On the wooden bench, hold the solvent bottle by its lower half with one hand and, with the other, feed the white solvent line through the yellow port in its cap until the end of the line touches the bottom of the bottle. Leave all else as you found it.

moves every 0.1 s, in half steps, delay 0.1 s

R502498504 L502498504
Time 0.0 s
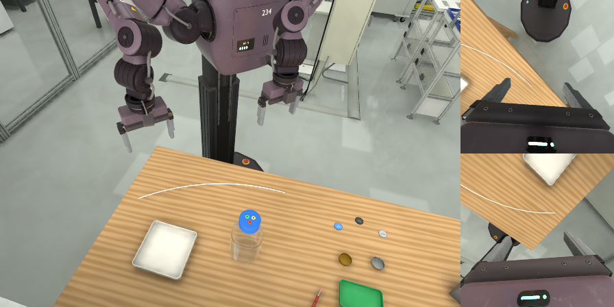C548 R451642387500600500412500452110e416539446 L543641416500600500587500549110e588536469

R502502504 L502504504
R499514503e500518496 L502516504e498518496
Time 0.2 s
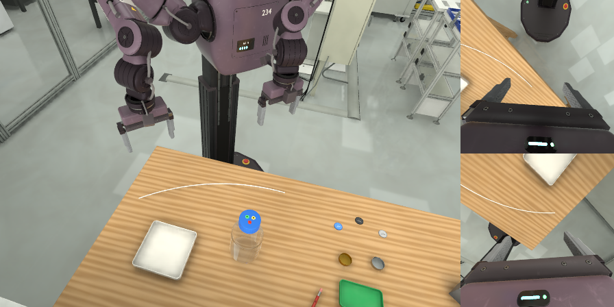C548 R451643387500600500412500452110e416540446 L543641416500600500587500549110e588536468

R499530503e501534497 L499532503e497534499
R501544502e500544496 L499544503e496544497
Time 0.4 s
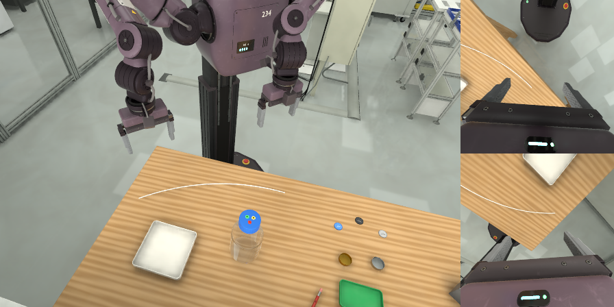C548 R451646387500600500412500452110e415543446 L543645416500600500587500549110e588539468

R501552502e499546489 L501550502e498548492
R502546504e498544492 L502546504e499546494
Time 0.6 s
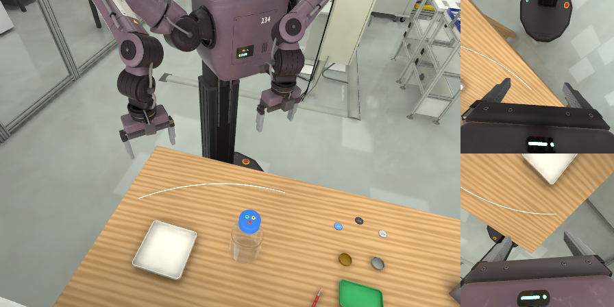C548 R451652387500600500412500452110e415548445 L543650416500600501587500549110e588545468

R502540504e500542496 L502540504e499542498
R500538504e501542497 L502538504e499542498
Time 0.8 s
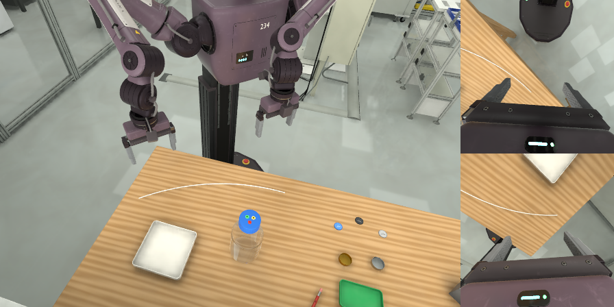C548 R451657387500600500412500452110e415553445 L543655416500600501587500549110e588549468

R500536504e501542497 L502538504e497542499
R502538504e501542497 L501540502e497542499
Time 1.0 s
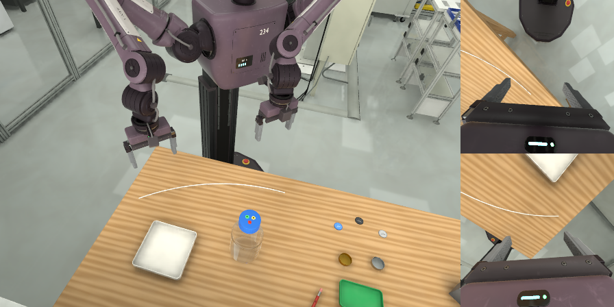C548 R451661387500600500412500452110e415558445 L543660416500600500587500549110e588554468

R501536502e501542497 L499536503e497542499
R501526502e504536503 L499526503e499536503
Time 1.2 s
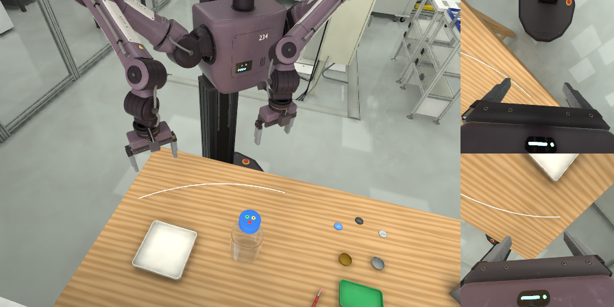C548 R451666387500600500412500452110e415562445 L543664416500600501587500549110e588558468

R501510502 L501512502
R500500504 L502500504
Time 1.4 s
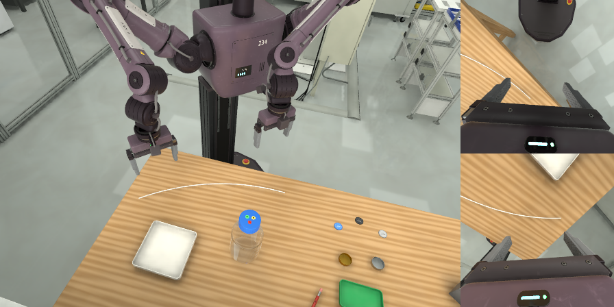C548 R451667387500600500412500452110e416565446 L543666416500600500587500549110e588561469

hold
hold
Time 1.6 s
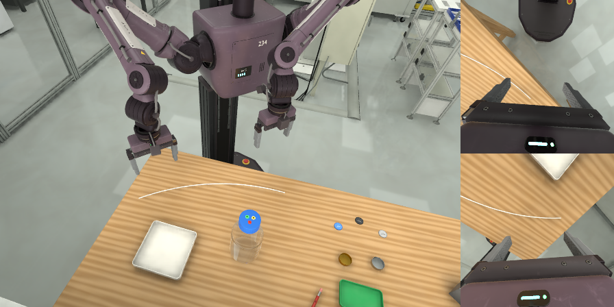C548 R451667387500600500412500452110e416564446 L543665416500600500587500549110e588560469

hold
R510504502500490500494e491516487 L496504484491484504500
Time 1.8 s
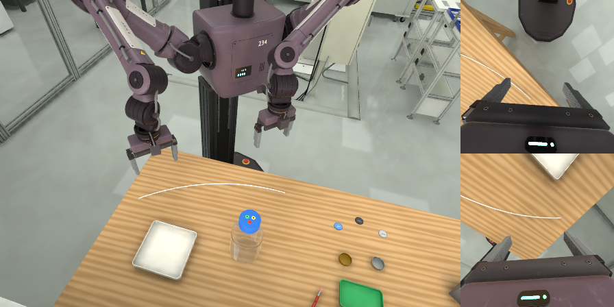C548 R451667387500600500412500452110e416564446 L543665416500600500587500549110e588560469

R520508504498480501483e483526479 L490508462483464511500
R530514505498470501500e490520471 L487510442478446520500
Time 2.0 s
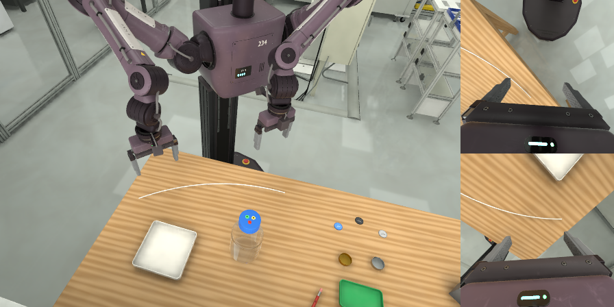C548 R453668387500600500416500445110e414567444 L542666411496600494580506560110e591563468

R536518505500462500472 L484512428473436527500
R537520506500460500500 L482514424474432533500
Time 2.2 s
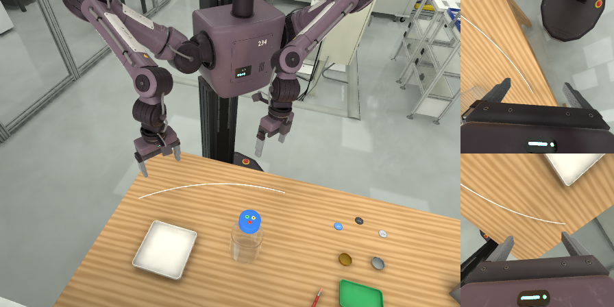C548 R457671387500600500425500434086e414568441 L540668403490598483562520576110e595567465

R537518506500460500485 L481512422476430537500
R538518508500460500500 L480510423478432542500
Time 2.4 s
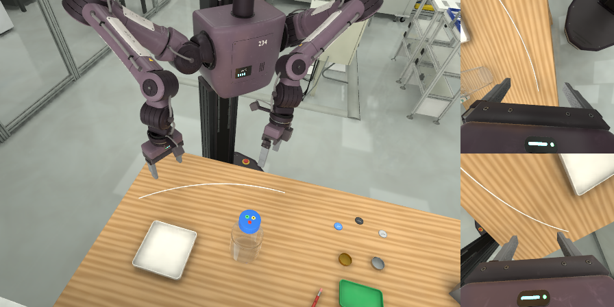C548 R461673388500600500436500423071e415569437 L538670394483594471536533587110e599572463

R537520506500458500490 L480510423480434546500
R537520506500458500500 L482510424482438549500
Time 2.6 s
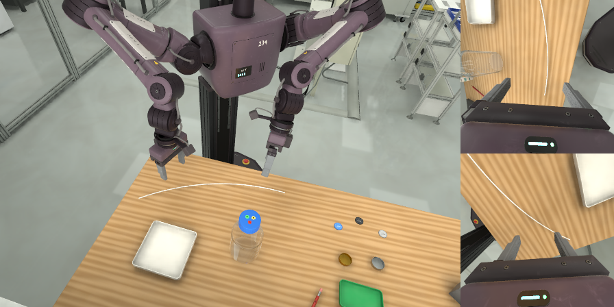C548 R465675388500600500449500414061e416569433 L536671386477588459507544590110e604579460

R537518506500460500489e521500465 L481508422485440555500
R538518505499460498500e525498465 L482506424487442560500
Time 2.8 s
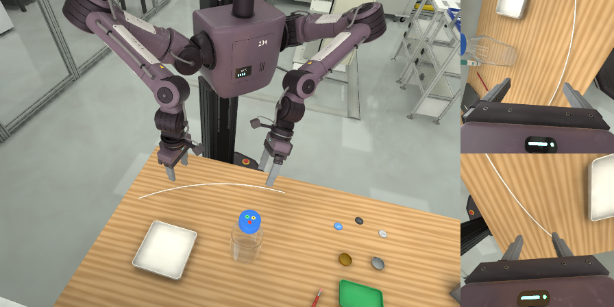C548 R469677389500600500464500407050e418570429 L534672377471580448478547585110e607587458

R537518506499460498489 L482506424488446562500
R537518506500460500500 L482506424492450564500
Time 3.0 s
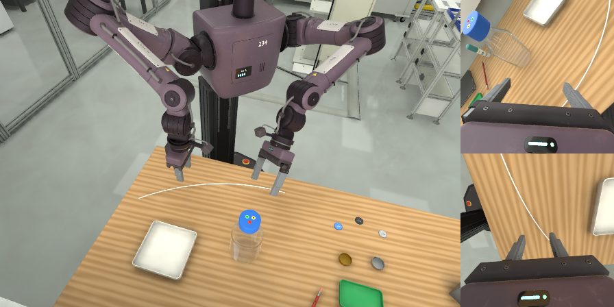C548 R473680389500600500478500402038e421569426 L532673368465570438450542576110e610597457

R536518505500460500491 L481506427493454566500
R533518504500462500500 L484504432494462563500
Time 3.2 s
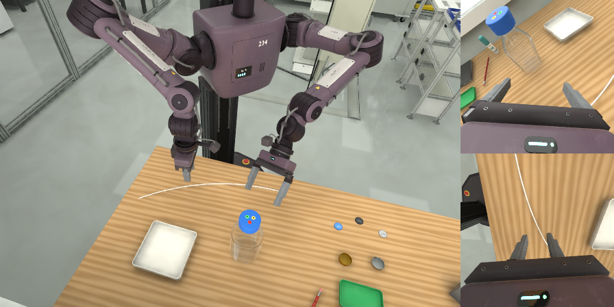C548 R477682389500600500494500400029e424569422 L530674360461560430429529564110e612607455

R530514505500468500496 L487504442495468558500e496580493
R523510506499476498500 L489500456496478547500
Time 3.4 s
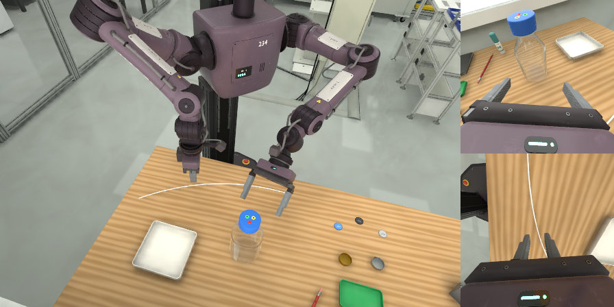C548 R480684390499600501507501400025e427569419 L529675353458550424417512554110e611616455

R513506504499484498500 L493498472496486533500
R508502503499492498500 L496498488497494517500
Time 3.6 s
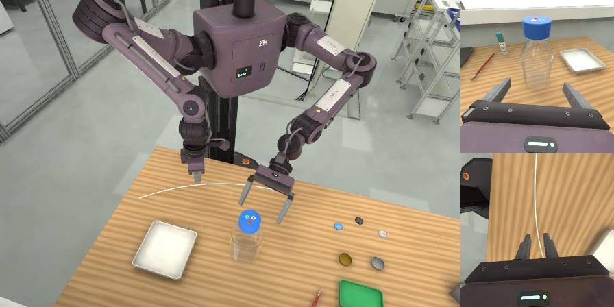C548 R482685390500600500513500401025e429569417 L528675349456544421413502549110e611621454

L499498498
hold
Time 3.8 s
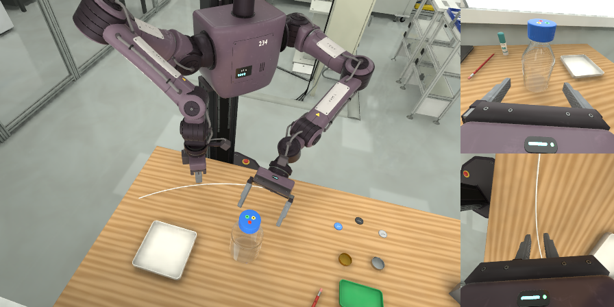C548 R482685390500600500515500401025e429569417 L528675349456542421413500549110e611622455

R500498504
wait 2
L500496504
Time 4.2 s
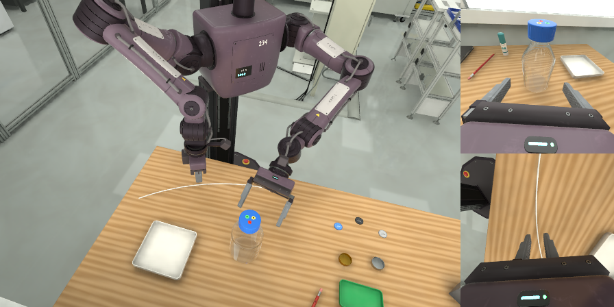C548 R482685390501600500514500401025e429569417 L528675349456542421413500549110e611622455

R500496504
L500496504
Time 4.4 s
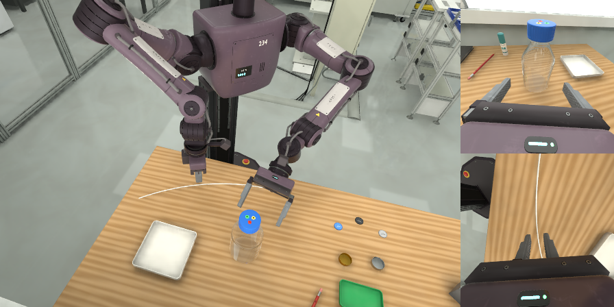C548 R482685390501600500514500401025e428569417 L528675349456542421413500549110e611622455

hold
hold
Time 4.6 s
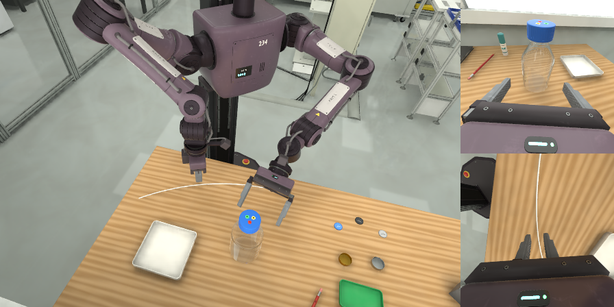C548 R482685390501600500514500401025e428569418 L528675349456542421413500549110e611622455

hold
R499506503 L495504489
R499514503 L486510476
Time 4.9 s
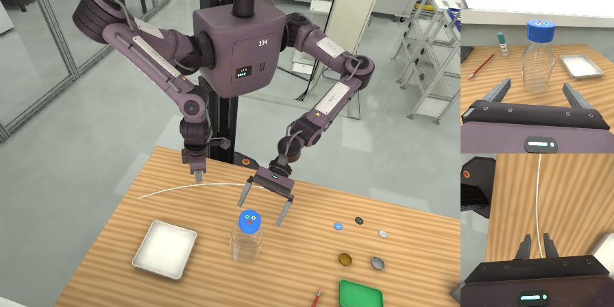C548 R482685390501600500514500401025e428569417 L528675349456542421413500549110e610622454

R499522503 L474516461
R500526500498500501497 L471522450
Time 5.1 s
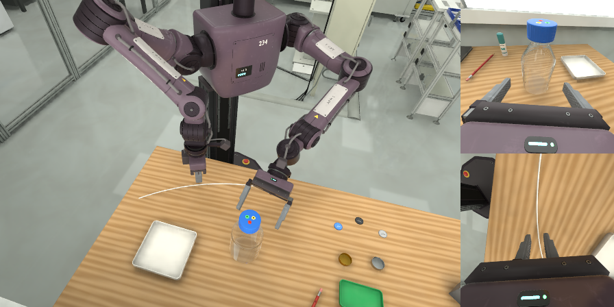C548 R482687390500600500514500401025e429570416 L526677345456542421413500549110e605624451

R500528500 L470524448
R499528503 L471522452
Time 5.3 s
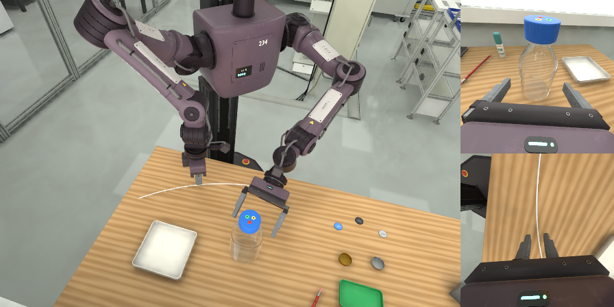C548 R482690390500600500514500401025e430572413 L522680338456542421413500549110e598626448

R500522504500500500500 L477516462
R502514504 L483510475
